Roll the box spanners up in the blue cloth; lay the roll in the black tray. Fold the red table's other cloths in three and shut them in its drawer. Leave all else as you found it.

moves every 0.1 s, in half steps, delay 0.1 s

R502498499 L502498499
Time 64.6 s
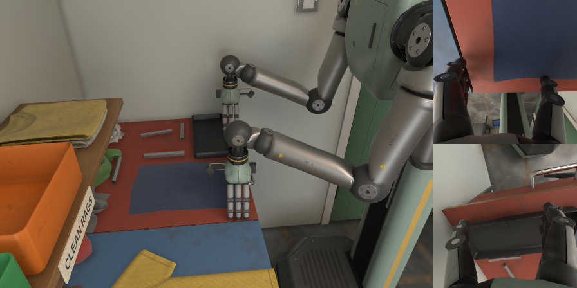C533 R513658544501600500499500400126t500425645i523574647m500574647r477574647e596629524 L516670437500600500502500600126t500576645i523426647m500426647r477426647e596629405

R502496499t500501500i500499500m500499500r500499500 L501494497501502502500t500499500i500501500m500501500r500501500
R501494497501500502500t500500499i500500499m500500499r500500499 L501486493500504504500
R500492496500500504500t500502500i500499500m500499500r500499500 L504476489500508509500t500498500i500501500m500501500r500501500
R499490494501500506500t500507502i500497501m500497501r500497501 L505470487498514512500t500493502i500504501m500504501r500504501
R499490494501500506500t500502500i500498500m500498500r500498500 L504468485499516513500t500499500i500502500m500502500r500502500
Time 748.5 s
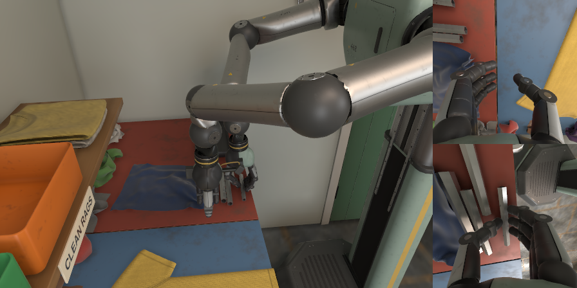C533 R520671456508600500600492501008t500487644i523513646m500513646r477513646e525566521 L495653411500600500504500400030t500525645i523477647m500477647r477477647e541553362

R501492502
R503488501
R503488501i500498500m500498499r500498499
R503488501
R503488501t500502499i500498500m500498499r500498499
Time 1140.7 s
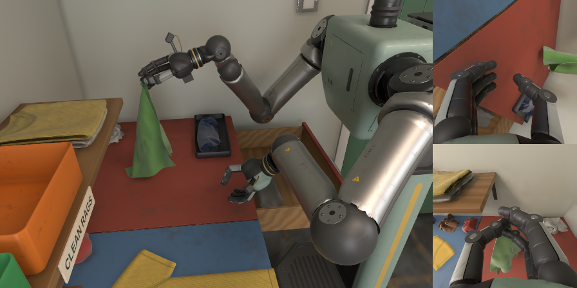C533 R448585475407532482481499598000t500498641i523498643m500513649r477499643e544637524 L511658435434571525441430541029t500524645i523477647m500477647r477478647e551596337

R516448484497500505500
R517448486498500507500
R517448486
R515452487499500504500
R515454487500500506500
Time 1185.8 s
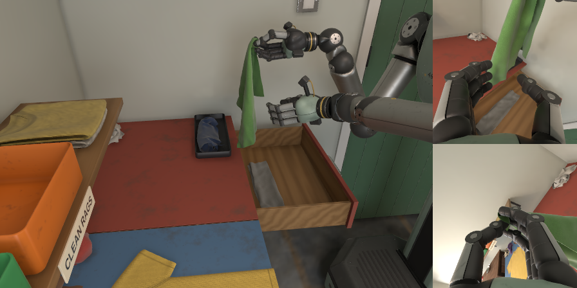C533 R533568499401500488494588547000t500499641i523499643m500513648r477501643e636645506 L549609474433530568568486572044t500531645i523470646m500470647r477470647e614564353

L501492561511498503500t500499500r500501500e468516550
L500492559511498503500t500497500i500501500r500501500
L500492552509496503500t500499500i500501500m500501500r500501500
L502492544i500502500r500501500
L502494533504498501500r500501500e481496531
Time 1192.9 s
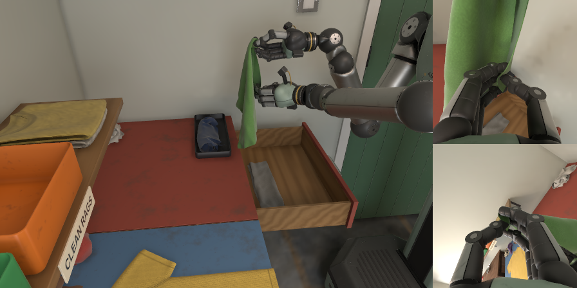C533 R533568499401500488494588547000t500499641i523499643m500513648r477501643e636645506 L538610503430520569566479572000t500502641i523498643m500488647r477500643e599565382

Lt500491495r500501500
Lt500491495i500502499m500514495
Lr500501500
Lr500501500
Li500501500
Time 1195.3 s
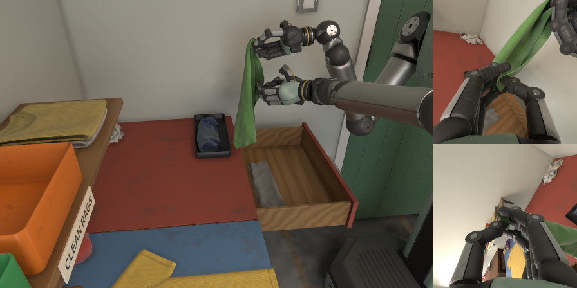C533 R532571506402512487506591542000t500499641i523499643m500513648r477501643e631643506 L539602492429524567555459573000t500501640i523501643m500487648r477502643e603562371

R501506516496502489500 L502468480513488487500
R501506515498502486500 L501464489513488487500
R499510515498502486500 L499462496511488488500
R499510511498500488500 L499460498511488488500
R502510506500500487500 L499460496513486487500e499478509
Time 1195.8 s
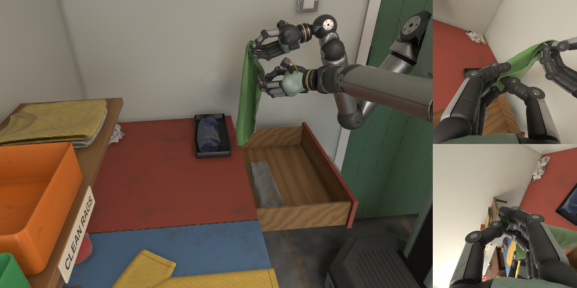C533 R531574510403523488517591539000t500499641i523499643m500513648r477501643e626641514 L538593488426525562542445572000t500501640i523501643m500487648r477502643e605559367

R501510504499500485500 L498460494513486487500
R501510508499500485500 L499460498511488488500
R501510508498500488500 L500460500511488488500
R500512506498502488500 L499460498513486487500
R500512506499502485500 L499460498513486487500
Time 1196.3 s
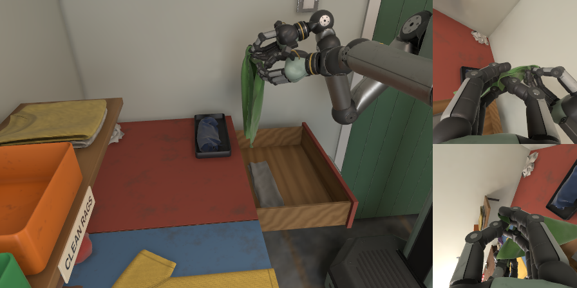C533 R531578512407535488528588538000t500499641i523499643m500513648r477501643e622638520 L537583487422527556526433569000t500501640i523501643m500487648r477502643e605554370

R500510506500500487500 L499462498513488487500
R502508506498500488500 L499464498511488488500
R501508504498502488500 L501466496509488489500
R501506504499502492500 L501472497508490491500
R501504504500500494500 L502478499507494496500
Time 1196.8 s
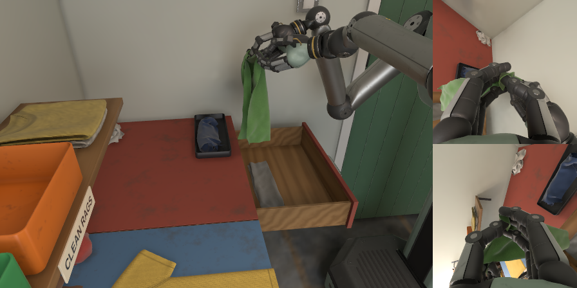C533 R531581514412545489539585536000t500499641i523499643m500513648r477501643e618636524 L536574486419531550510424564000t500501640i523501643m500487648r477502643e604550374

L502486499
R502500499 L501494497500498500500
hold
hold
hold
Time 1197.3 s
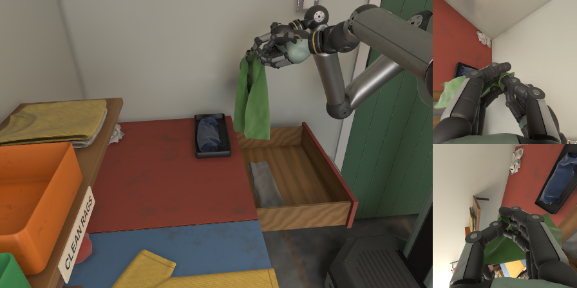C533 R530582514412547489540584536000t500499641i523499643m500513648r477501643e618635525 L536572486418531548508422563000t500501640i523501643m500487648r477502643e604548375

L504498499
hold
hold
hold
hold
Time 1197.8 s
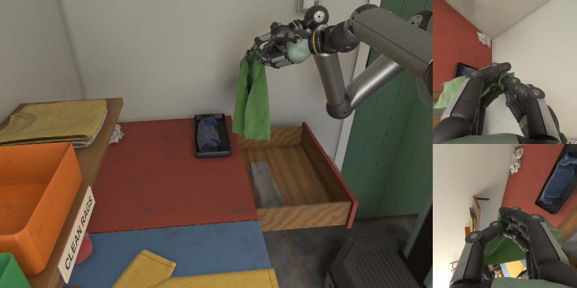C533 R530582514412547489540584536000t500499641i523499643m500513648r477501643e618635525 L536572486418531548508423563000t500501640i523501643m500487648r477502643e604548375

hold
hold
hold
hold
hold
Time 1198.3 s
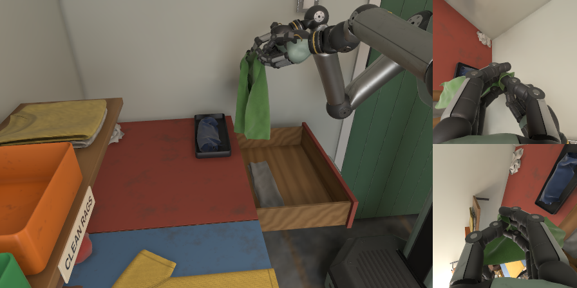C533 R530582514412547489540584536000t500499641i523499643m500513648r477501643e618635525 L536572486418531548508423563000t500501640i523501643m500487648r477502643e604548375

hold
hold
hold
hold
hold
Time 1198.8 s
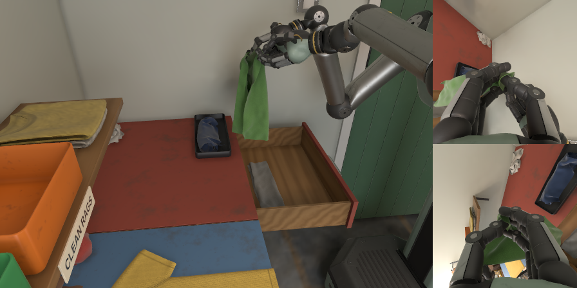C533 R530582514412547489540584536000t500499641i523499643m500513648r477501643e618635525 L536572486418531548508423563000t500501640i523501643m500487648r477502643e604548375

hold
hold
hold
hold
hold
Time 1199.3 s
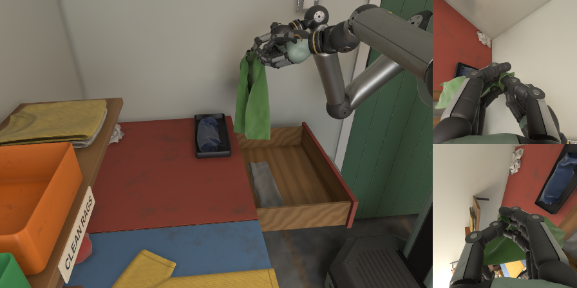C533 R530582514412547489540584536000t500499641i523499643m500513648r477501643e618635525 L536572486418531548508423563000t500501640i523501643m500487648r477502643e604548375

hold
hold
hold
hold
hold
hold
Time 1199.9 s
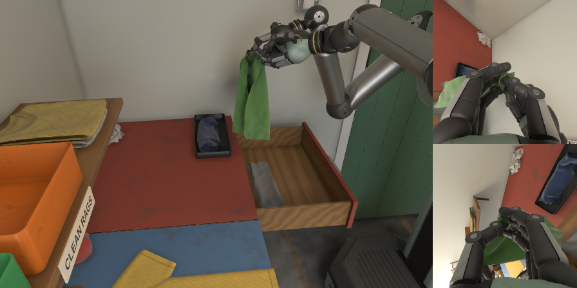C533 R530582514412547489540584536000t500499641i523499643m500513648r477501643e618635525 L536572486418531548508423563000t500501640i523501643m500487648r477502643e604548375

hold
hold
hold
hold
hold
hold
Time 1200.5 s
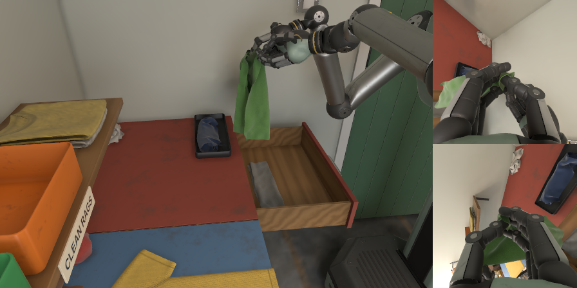C533 R530582514412547489540584536000t500499641i523499643m500513648r477501643e618635525 L536572486418531548508423563000t500501640i523501643m500487648r477502643e604548375

hold
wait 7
L500496500502500499500
R504498499 L497494499502498499500
Rt500505497i500503501m500487495r500501501 L496494499504496499500
Rt500497501i500506503m500492497r500505502 L494492502504494499500
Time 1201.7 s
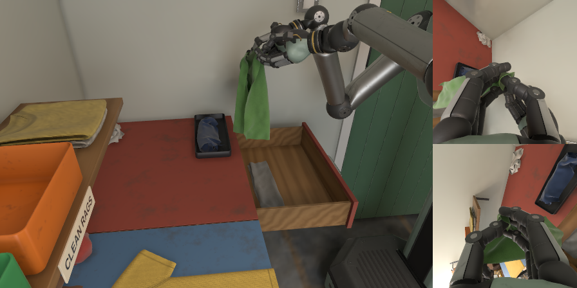C533 R531582514412547489540584536000t500499641i523499643m500513648r477501643e618635525 L535571486418531548507422562000t500501640i523501643m500487648r477502643e604548376

R504498499t500488503i500512503m500499498r500511503 L494492500504494499500
Rt500490504i500508503m500496498r500507503 L492490501506494498500
R503498497t500487504i500508502m500500498r500508502 L492490501506494498500
Rt500493502i500503501m500500499r500503501 L492492501504494499500
Rt500494500i500505500m500504500r500505500 L491490499504494501500
